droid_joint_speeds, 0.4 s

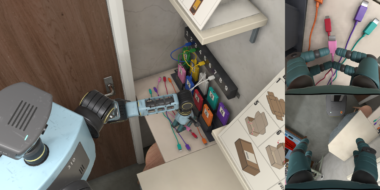R joints 150 29 -102 96 144 -103 -23, 330 -81 565, 0 0 -100, 0 100 0, 112, tips 19 -66 131, 19 66 131, -19 66 131, -19 -66 131. L joints -17 24 42 93 30 -95 34, 266 555 23, 2 -1 -100, -35 -94 0, 10, tips 19 13 107, 19 -13 107, -19 -6 108, -19 5 107. Torso joints 850. Base. Camera 502 -124 1240, -34 50 -80, 87 49 -6

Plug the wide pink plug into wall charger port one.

[0.00, 0.00, 0.00, 0.00, 0.00, 0.00, 0.00, 0.00, 0.000, 0.000, 0.000, 0.000, 0.000, 0.000, 0.000, 0.000, 0.000, 0.000, 0.000, 0.000, 0.00, 0.01, 0.02, 0.05, 0.01, -0.05, 0.01, 1.00, 0.000, 0.014, 0.017, 0.000, -0.027, 0.022, 0.000, -0.038, 0.023, 0.000, 0.035, 0.023, 0.000, 0.000, 0.000, 0.000]
